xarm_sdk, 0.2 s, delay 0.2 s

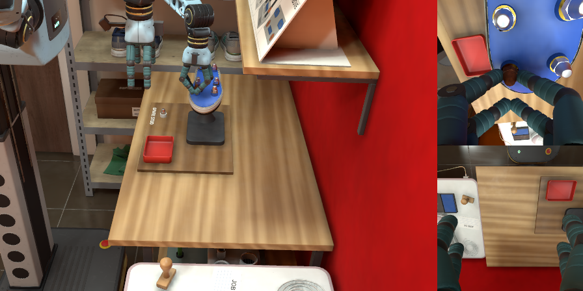R 359 -200 418, 0 0 -100, 0 100 0, 112, tips 19 -66 131, 19 66 131, -19 66 131, -19 -66 131. L 486 53 237, -3 -13 -99, 98 -18 0, 12, tips 18 14 131, 19 -14 131, -19 -5 128, -19 7 128. Base. Camera 496 -1264 940, 4 82 -57, 100 -2 5
right.set_servo_cartesian([359.1, -200.5, 418.3, 179.8, -0.1, 180.0])
right.set_gripper_position(850)
right.move_thumb(18.6, -65.8, 131.2)
right.move_index(18.6, 65.7, 131.2)
right.move_middle(-18.6, 65.7, 131.2)
right.move_ring(-18.6, -65.7, 131.2)
left.set_servo_cartesian([485.6, 53.4, 237.1, -179.9, 7.7, 79.7])
left.set_gripper_position(90)
left.move_thumb(18.2, 13.6, 130.6)
left.move_index(18.6, -14.3, 131.2)
left.move_middle(-18.6, -5.2, 127.8)
left.move_ring(-18.6, 7.1, 127.6)
base.move(0.0, 0.0, 0.0)

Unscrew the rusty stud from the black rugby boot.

right.set_servo_cartesian([359.4, -200.4, 418.2, 179.9, 0.0, 180.0])
left.set_servo_cartesian([501.7, 58.8, 237.5, -179.7, 7.6, 138.1])
left.set_gripper_position(0)
left.move_thumb(18.5, 5.1, 127.2)
left.move_index(18.6, 0.8, 125.0)
left.move_middle(-18.6, -0.1, 125.4)
left.move_ring(-18.6, 1.3, 125.1)
base.move(-0.1, 0.0, 0.0)
